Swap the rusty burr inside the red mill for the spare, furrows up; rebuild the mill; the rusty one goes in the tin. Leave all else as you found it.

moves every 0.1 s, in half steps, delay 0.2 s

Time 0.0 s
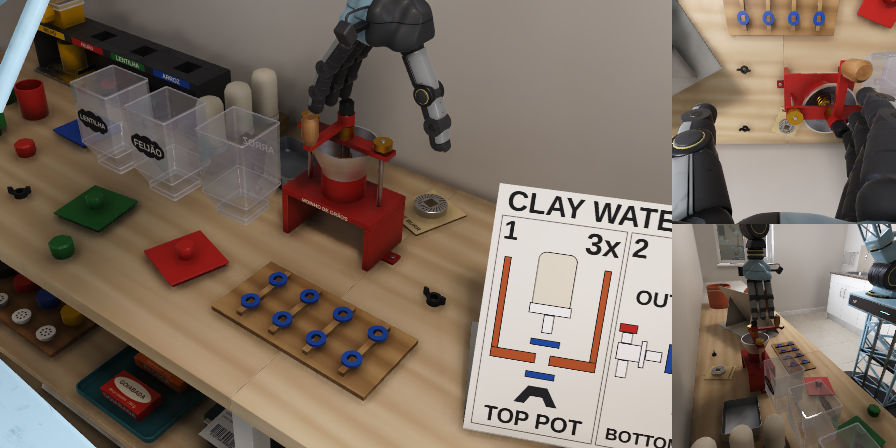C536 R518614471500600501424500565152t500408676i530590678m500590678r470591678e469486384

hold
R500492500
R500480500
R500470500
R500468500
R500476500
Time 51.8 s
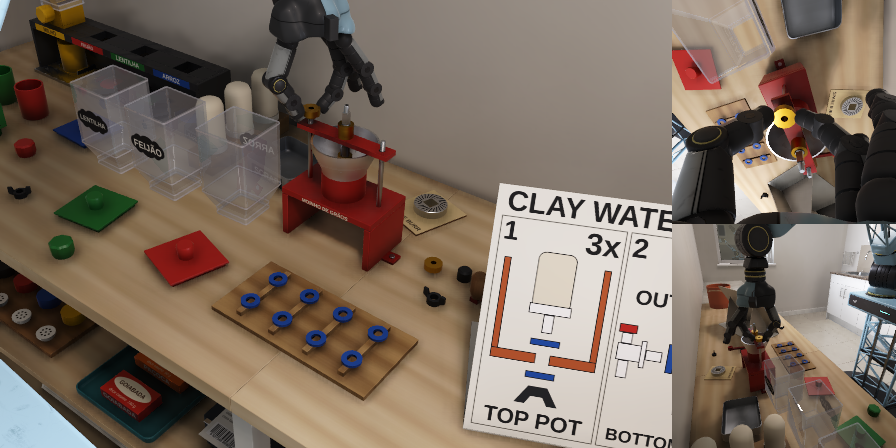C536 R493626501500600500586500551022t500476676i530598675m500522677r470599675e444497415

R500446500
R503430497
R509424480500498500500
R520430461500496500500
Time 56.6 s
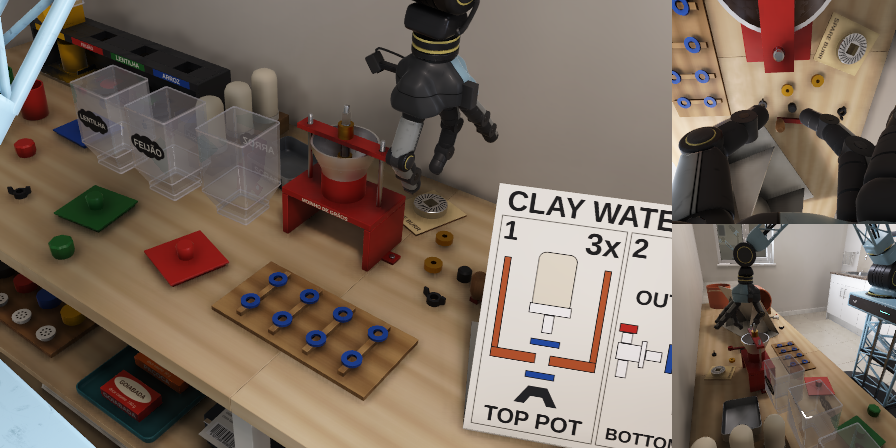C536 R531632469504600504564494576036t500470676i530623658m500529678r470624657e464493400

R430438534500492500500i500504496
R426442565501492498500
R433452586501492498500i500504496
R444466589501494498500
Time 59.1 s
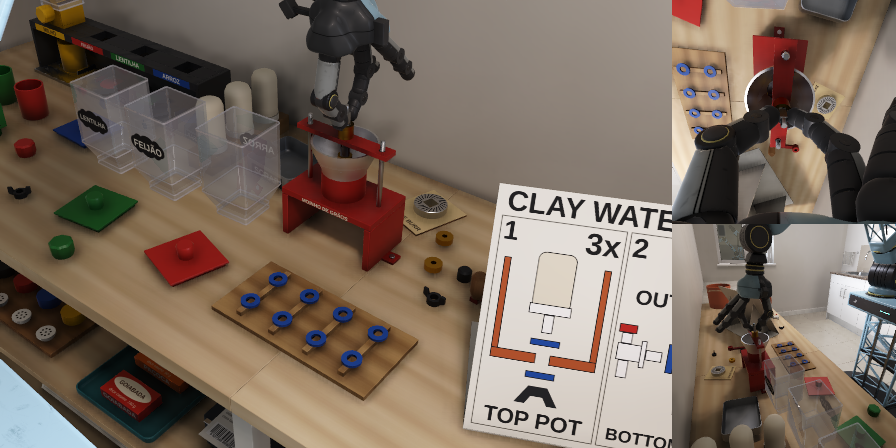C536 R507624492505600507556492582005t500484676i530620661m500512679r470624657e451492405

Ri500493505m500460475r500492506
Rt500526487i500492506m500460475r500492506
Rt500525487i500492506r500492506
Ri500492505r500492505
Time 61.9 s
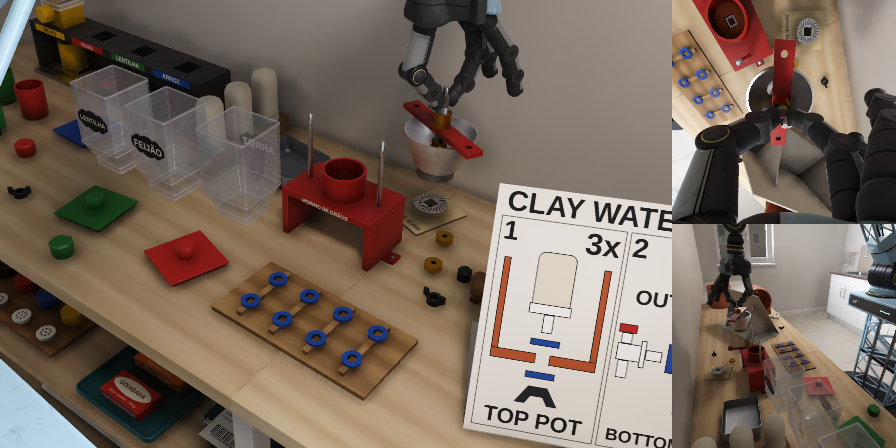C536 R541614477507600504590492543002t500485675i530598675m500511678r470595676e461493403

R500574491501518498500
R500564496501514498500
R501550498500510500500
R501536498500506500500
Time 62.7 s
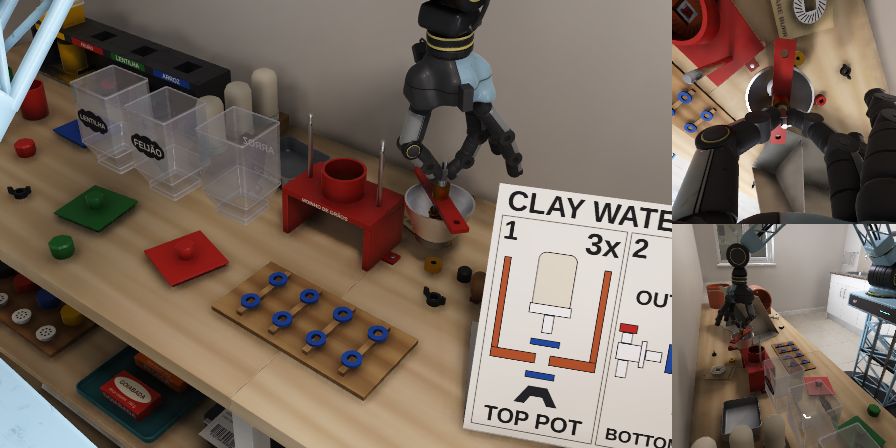C536 R542637474508600502596492527002t500485675i530598675m500511678r470595676e464502411

hold
hold
R503494499
R507494499
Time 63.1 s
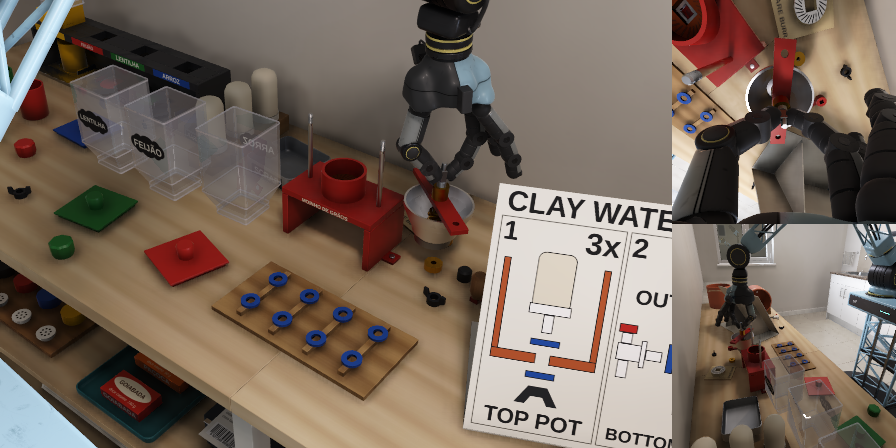C536 R542637474508600502596492527002t500485675i530598675m500511678r470595676e464502411

R514494498
R521494497
R530496496
R537496495
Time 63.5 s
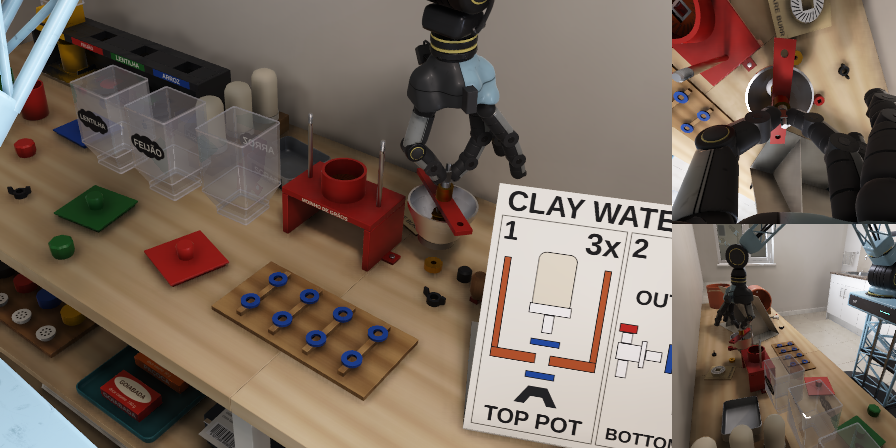C536 R545637474508600502596492527002t500485675i530598675m500511678r470595676e466502411

R542496495
R543496493
R545496494
R545496494
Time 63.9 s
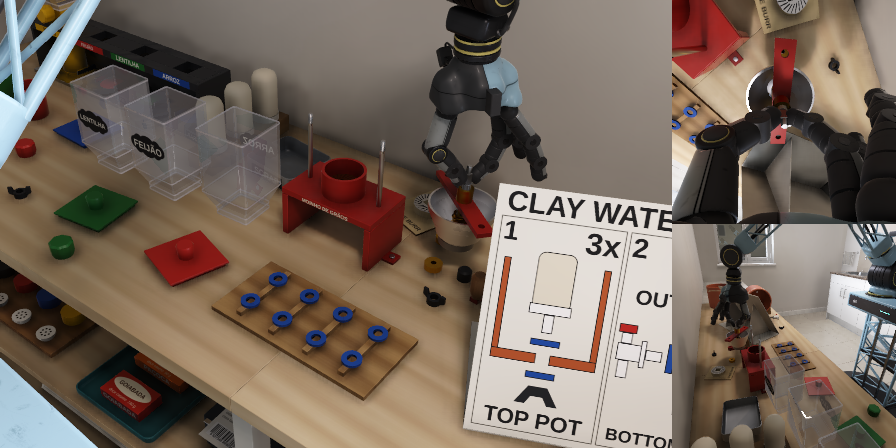C536 R552637473508600502596492527002t500485675i530598675m500511678r470595676e470505411

R545496494
R543496493
R542496495
R539498496
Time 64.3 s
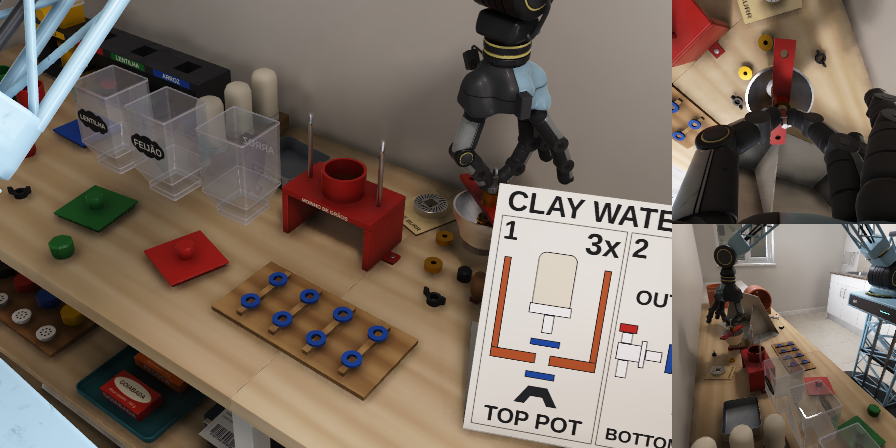C536 R561638472508600502596492527002t500485675i530598675m500511678r470595676e475509411

R536500494
R528500495
R521504497
R512504497
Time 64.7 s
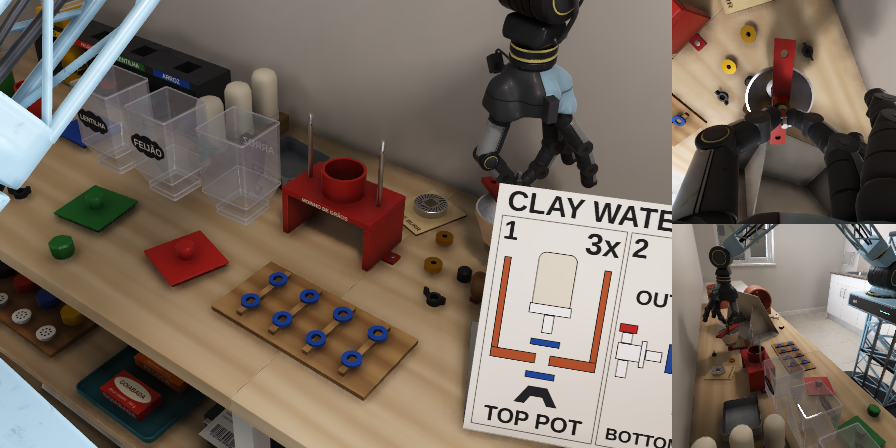C536 R569638471508600502596492527002t500485675i530598675m500511678r470595676e481513411

R505502498
R503498499
hold
R500496500
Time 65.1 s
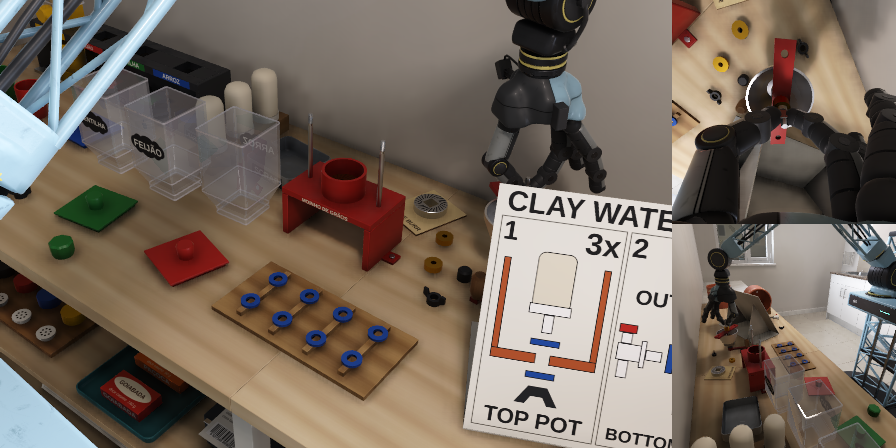C536 R572640471508600502596492527002t500485675i530598675m500511678r470595676e483515411

hold
hold
hold
hold
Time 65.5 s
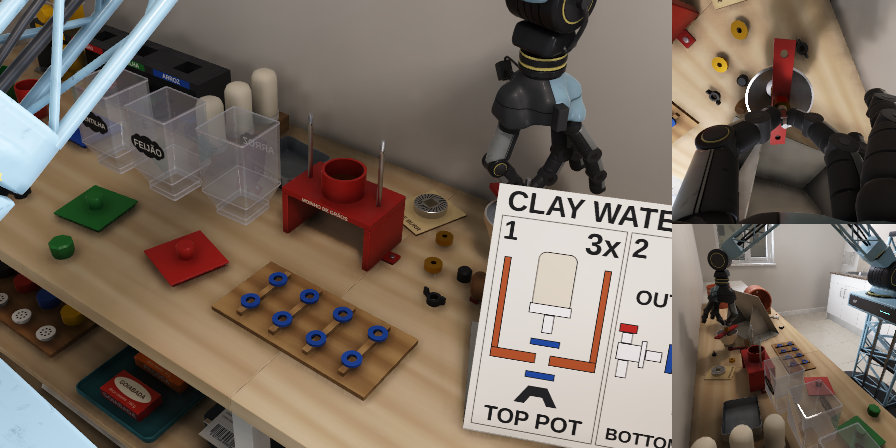C536 R572641471508600502596492527002t500485675i530598675m500511678r470595676e483515411

hold
hold
hold
hold
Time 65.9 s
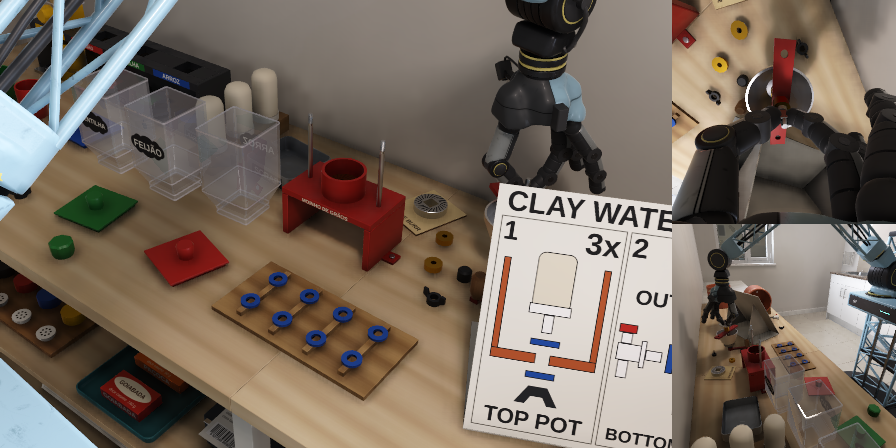C536 R572641471508600502596492527002t500485675i530598675m500511678r470595676e483515411

hold
hold
R501496498
R501498498
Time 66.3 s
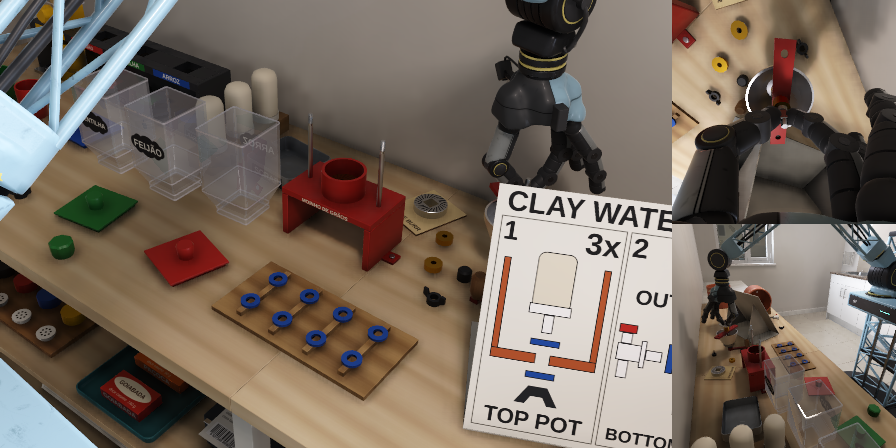C536 R572641471508600502596492527002t500485675i530598675m500511678r470595676e483515411

R501500498
R499502497
R499504497
R501504498
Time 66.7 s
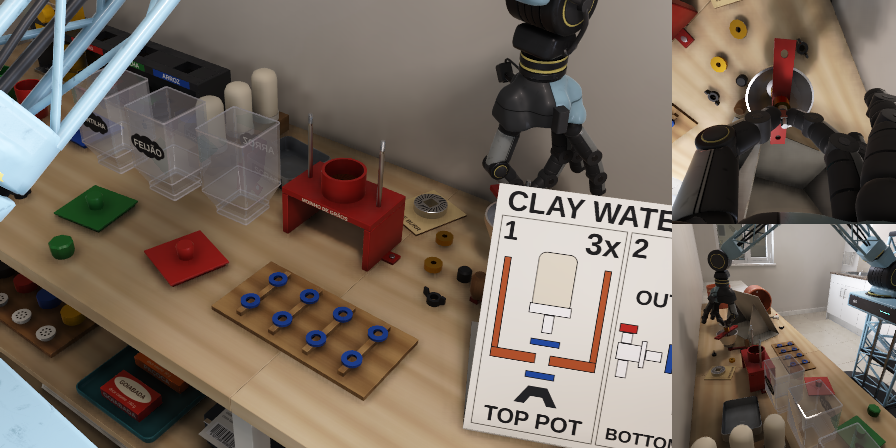C536 R572642471508600502596492527002t500485675i530598675m500511678r470595676e484516412

R500504500
R498508499
R500494500
hold
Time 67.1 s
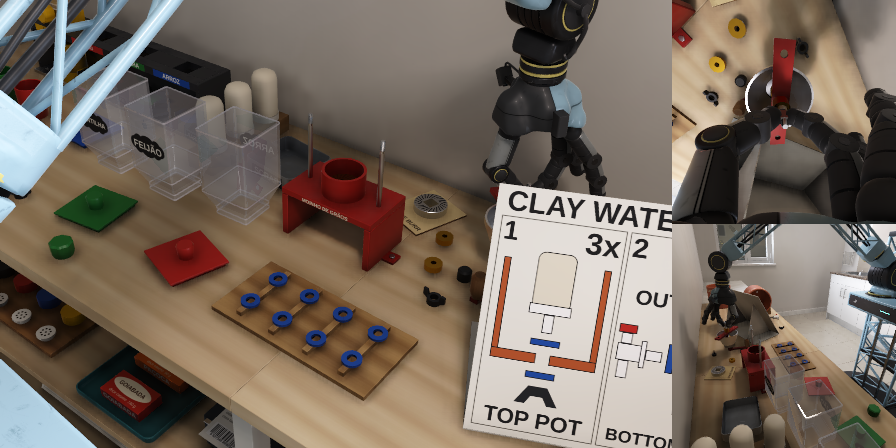C536 R572643470508600502596492527002t500486675i530598675m500511678r470595676e484516412

R500496500
hold
hold
hold
R499494497
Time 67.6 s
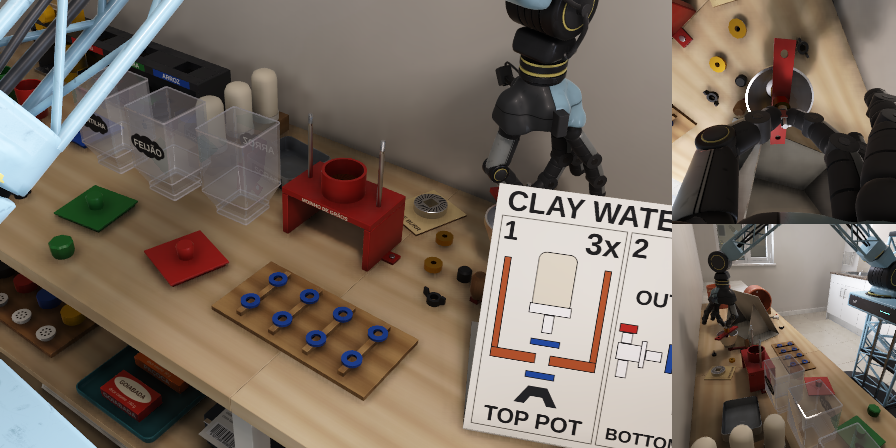C536 R572643471508600502596492527002t500486675i530598675m500511678r470595676e484516412

R499492497
R498488499
R500486500
R500484500
hold
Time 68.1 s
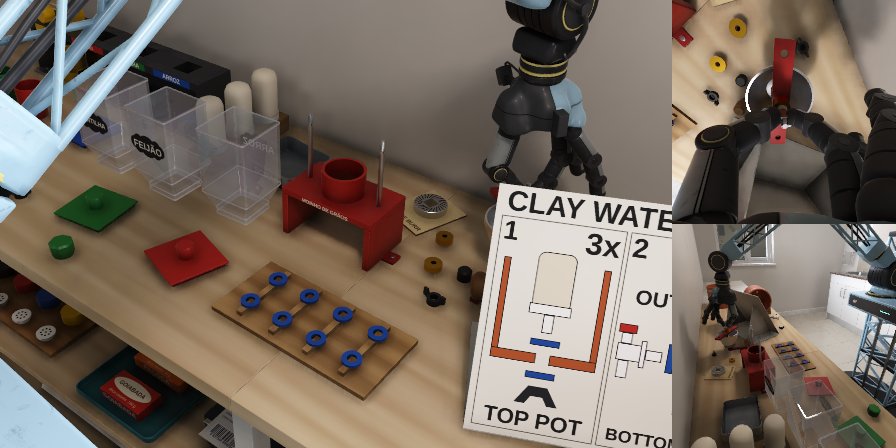C536 R572642470508600502596492527002t500486675i530598675m500511678r470595676e484516411

Ri500499500m500459474
hold
hold
Ri500498501
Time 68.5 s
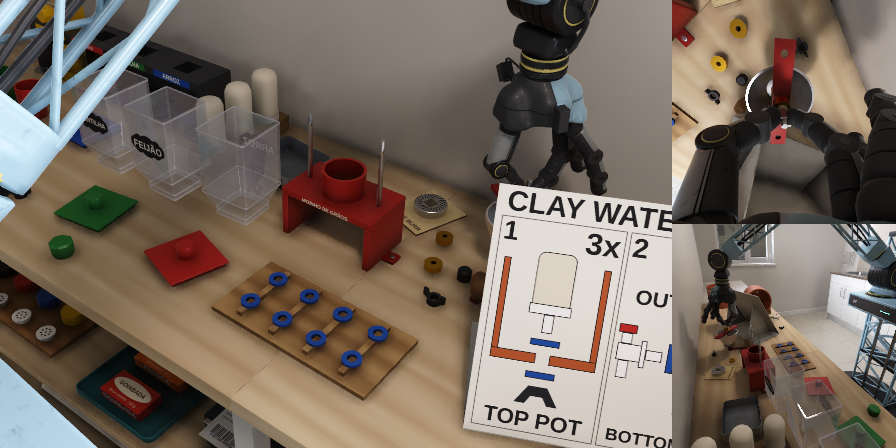C536 R572641470508600502596492527002t500486675i530598675m500511678r470595676e484516411

hold
hold
hold
hold
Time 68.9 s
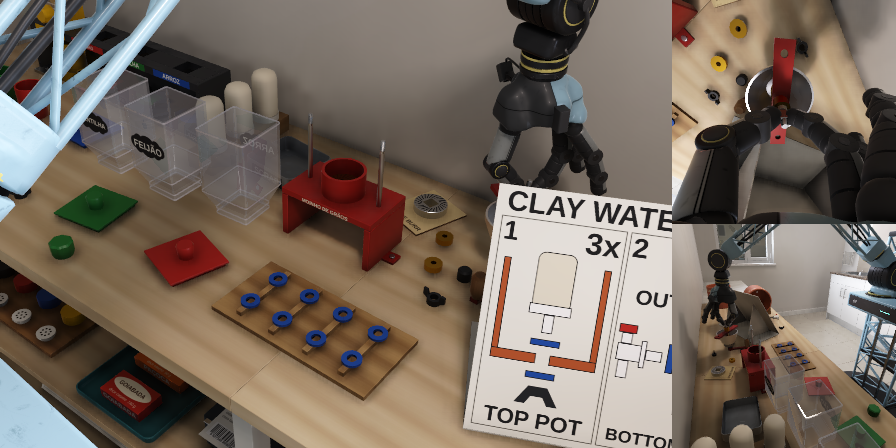C536 R572641470508600502596492527002t500485675i530596676m500511678r470595676e484516411

hold
hold
hold
R498496499
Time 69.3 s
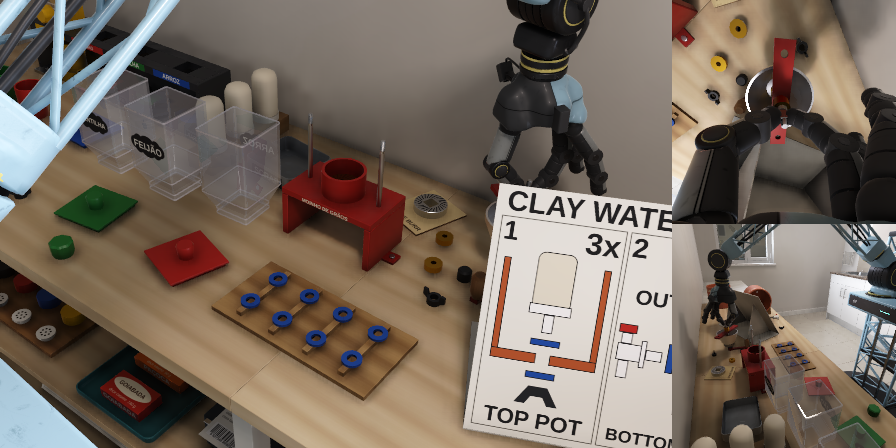C536 R572641470508600502596492527002t500485675i530595676m500511678r470595676e484516411

R498498499
R498500499
R500502500
R500504500
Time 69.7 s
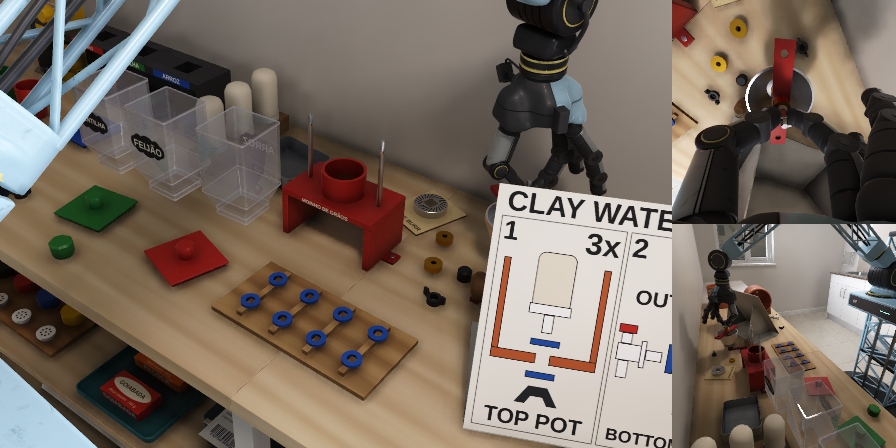C536 R572641470508600502596492527002t500485675i530595676m500511678r470595676e484516411

R500504500
R498506499
R498510499
R500494500
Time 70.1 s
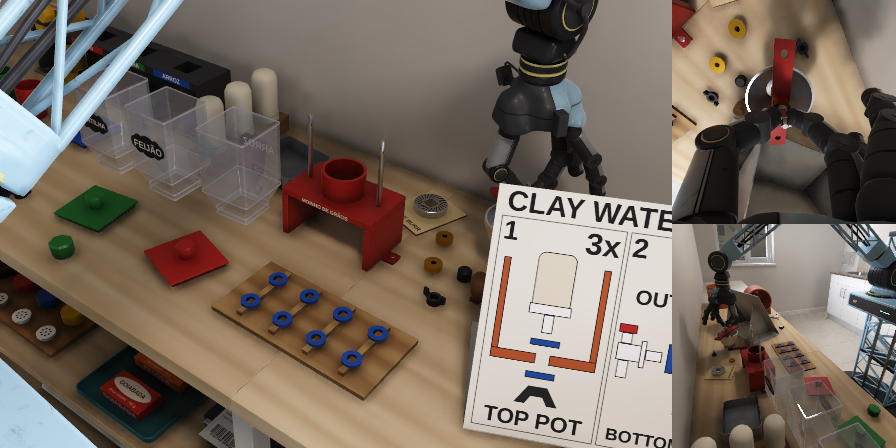C536 R572643471508600502596492527002t500486675i530595676m500511678r470595676e484516412

hold
hold
hold
hold
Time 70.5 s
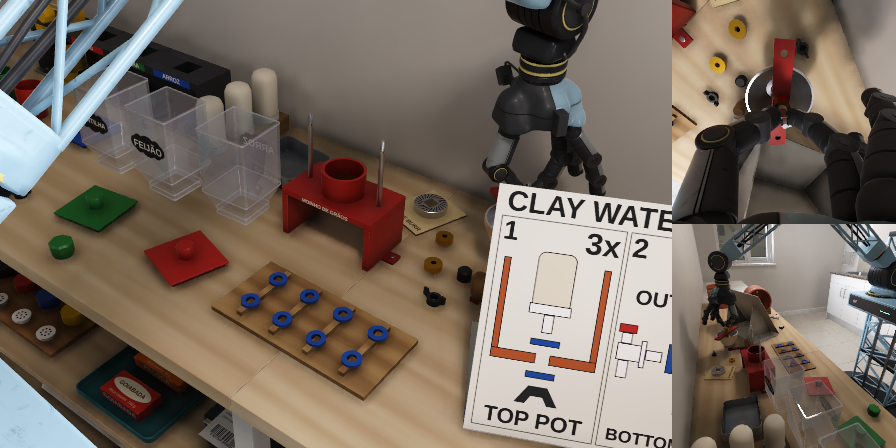C536 R572643471508600502596492527002t500486675i530595676m500511678r470595676e484516412

hold
R498494499
hold
R498490499
R499488502
hold
R499490502
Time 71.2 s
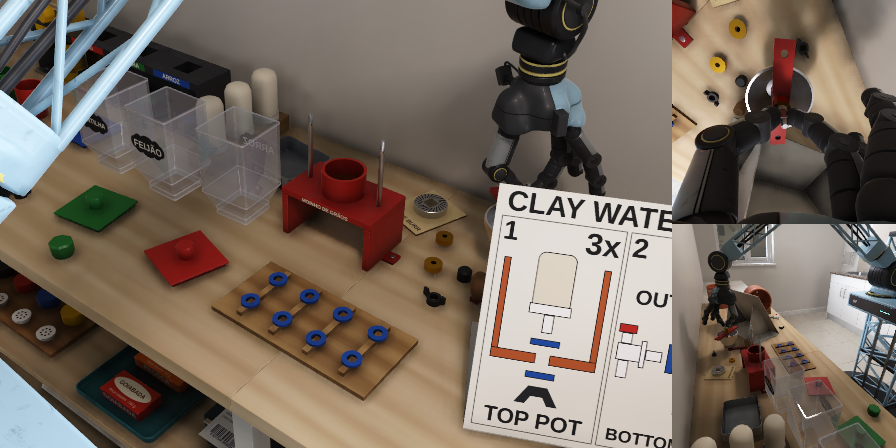C536 R572642471508600502596492527002t500485675i530595676m500511678r470595676e484516412

hold
hold
hold
hold
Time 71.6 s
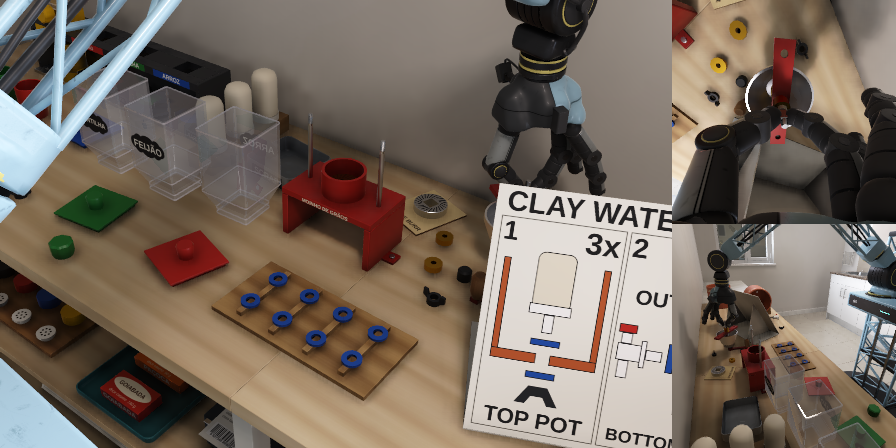C536 R572642471508600502596492527002t500485675i530595676m500511678r470595676e484516412

hold
R498496499
R498498499
R498500499
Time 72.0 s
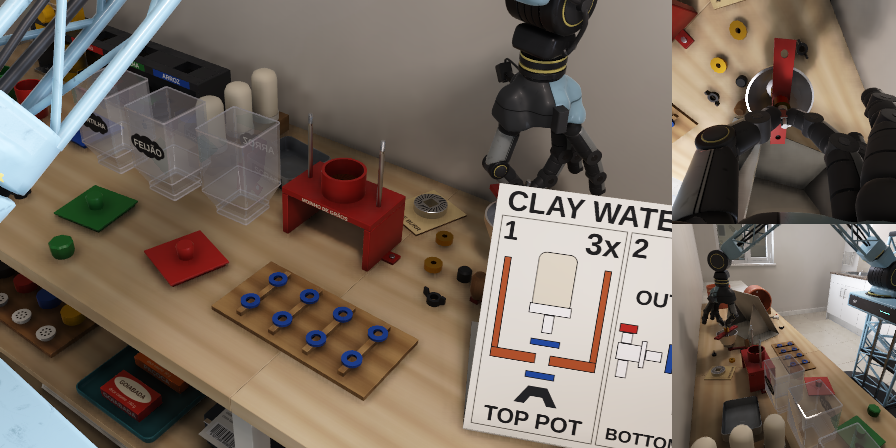C536 R572642471508600502596492527002t500485675i530595676m500511678r470595676e484516412

R500502500
R500504500
R498506499
R498510499
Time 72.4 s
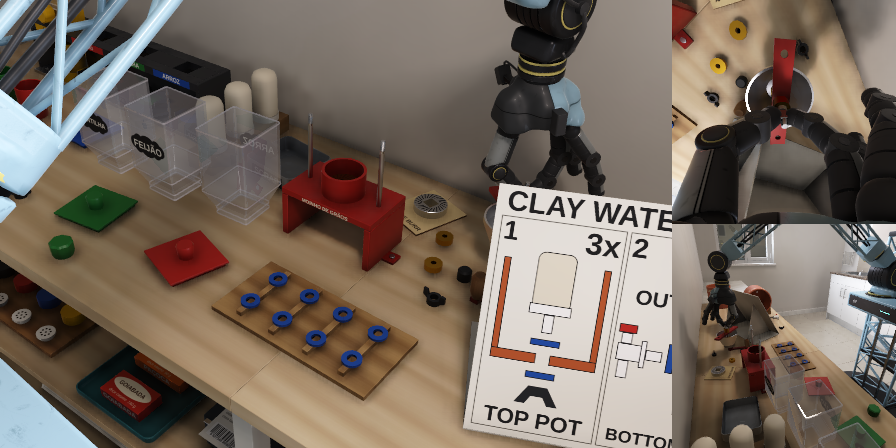C536 R572643471508600502596492527002t500486675i530595676m500511678r470595676e484517412

R500494500
hold
hold
hold
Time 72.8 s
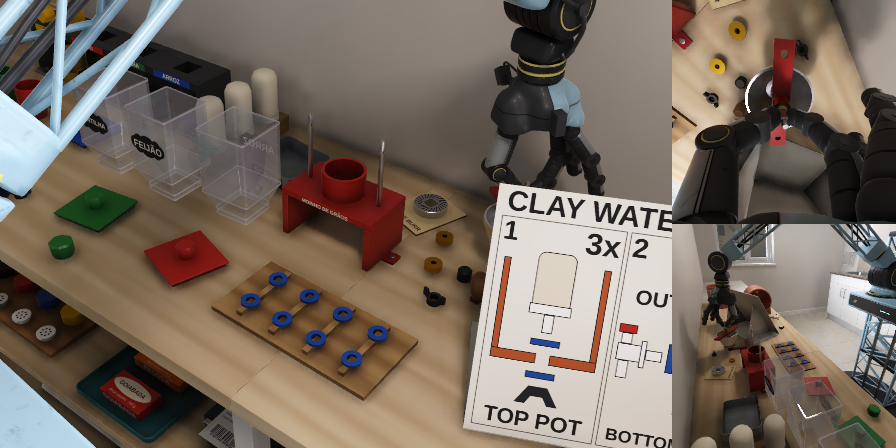C536 R572643471508600502596492527002t500486675i530595676m500511678r470595676e484517412

hold
hold
R499494497
R500492496
R501490494
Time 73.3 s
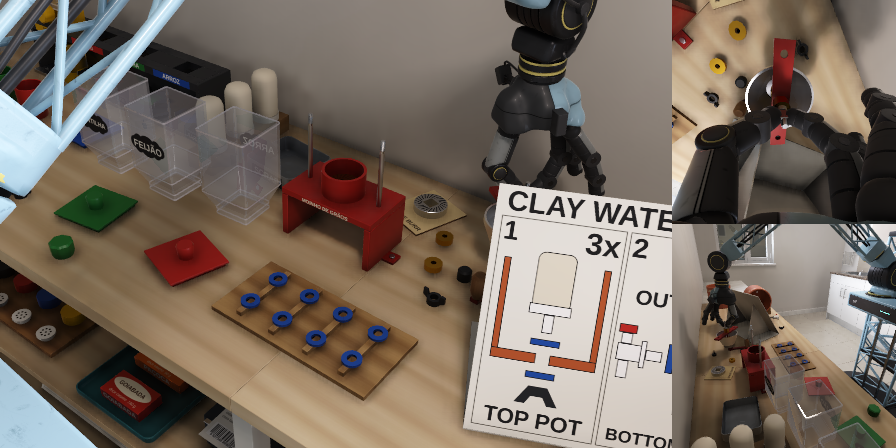C536 R572643471508600502596492527002t500486675i530595676m500511678r470595676e484517412

R501490494
R500490496
R500490496
hold
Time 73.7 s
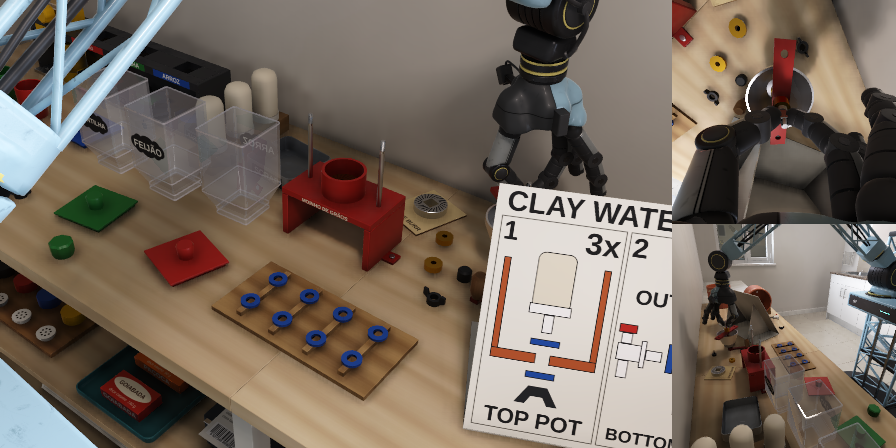C536 R572642470508600502596492527002t500485675i530595676m500511678r470595676e484516411

hold
hold
hold
hold
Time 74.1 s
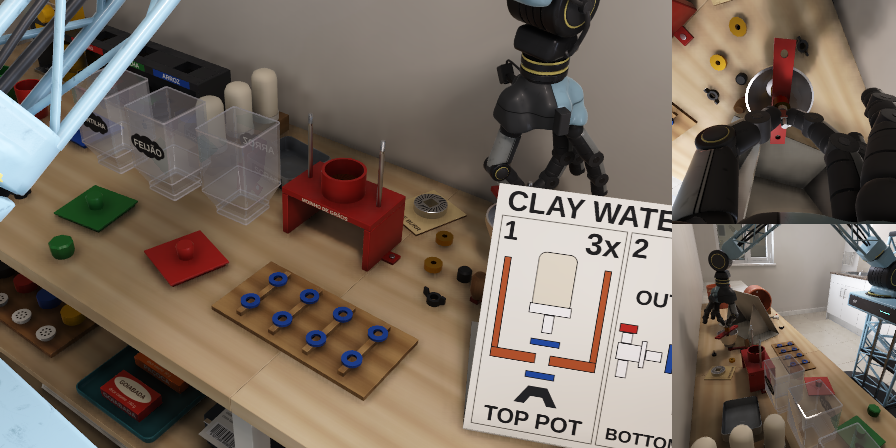C536 R572642470508600502596492527002t500485675i530595676m500511678r470595676e484515411

R500496500
R500500500
R498502499
R498502499
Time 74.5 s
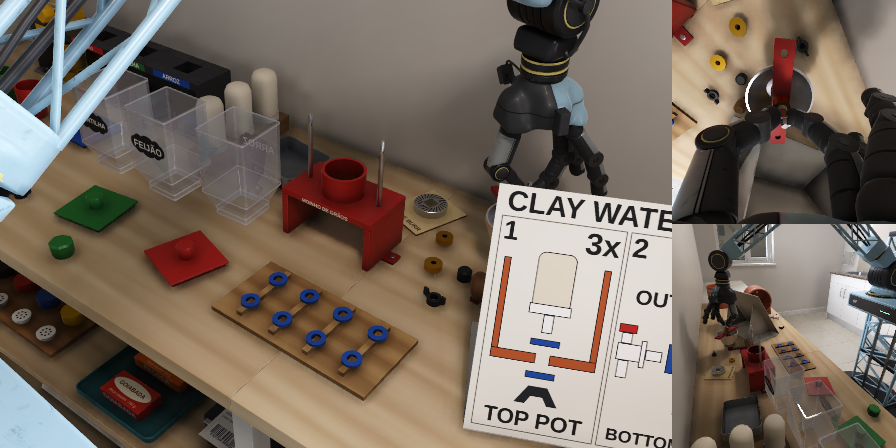C536 R572642470508600502596492527002t500485675i530595676m500511678r470595676e484516411

R498502499
R498504499
R498506499
R500504500
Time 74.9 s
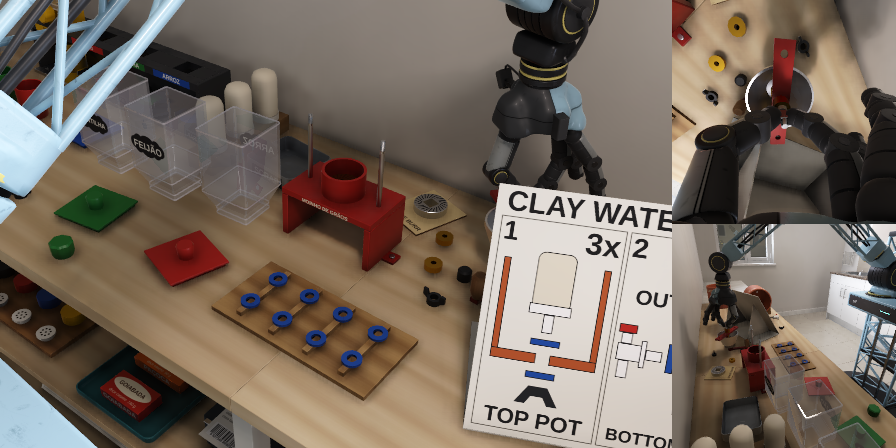C536 R572644470508600502596492527002t500485675i530595676m500511678r470595676e484517412

R500502500
hold
R499500497
hold
hold
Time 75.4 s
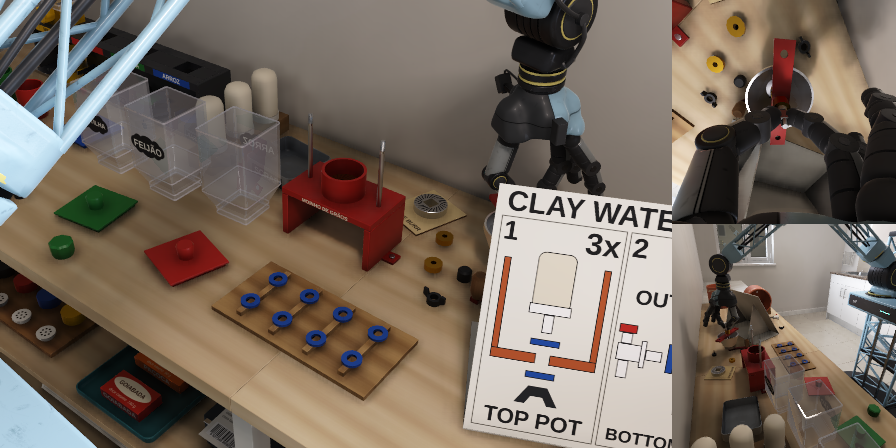C536 R572645470508600502596492527002t500486675i530595676m500511678r470595676e485517412

hold
R500504500t500519491m500467481
R500502500t500506497m500488495
Rt500499500m500500501
Rm500501500
hold
R500500500t500500499m500501499
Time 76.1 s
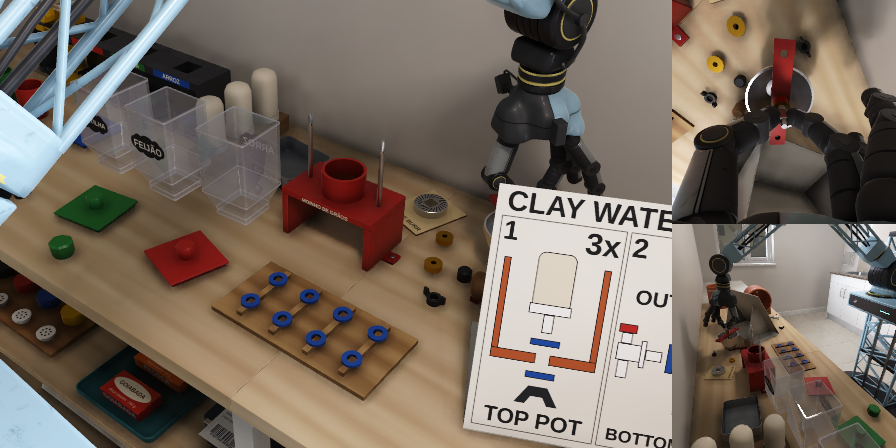C536 R572645470508600502596492527005t500483675i530595676m500512678r470595676e485517412

R500498500t500497500m500502499
R500492500t500492500i500510495m500508499r500510495
R500474500t500487500i500517491m500512500r500517491
R498454499t500483500i500521487m500513500r500520488
R487442499500498500500t500486500i500518487m500512500r500516489
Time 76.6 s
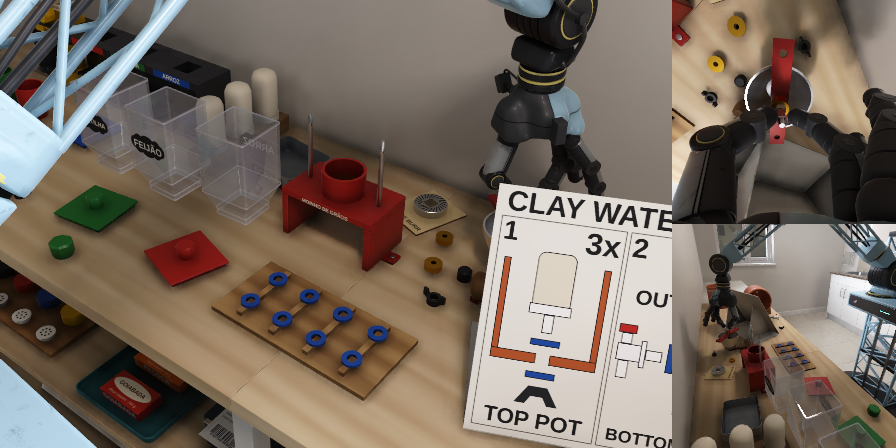C536 R572644470508600502596492527019t500477675i530603673m500519677r470603673e484516411

R470442498499496502500t500488500i500513490m500511500r500513490
R434448494499484502500t500490500i500509493m500512500r500510492
R400458492498474504500t500490501i500505496m500512501
R375472496498466504500t500489500i500502498m500512500r500504497
